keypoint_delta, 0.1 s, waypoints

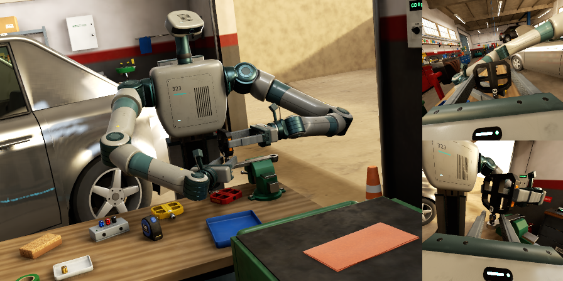R -1 436 1559, 40 -1 92, 92 0 -40, 39. L 2 367 1557, -95 0 -31, -31 0 95, 99. Base. Camera 1398, -3 22 97, 99 13 0

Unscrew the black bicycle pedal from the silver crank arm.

R495499494487502506518502492 L500494500503502490497502509 B500500500
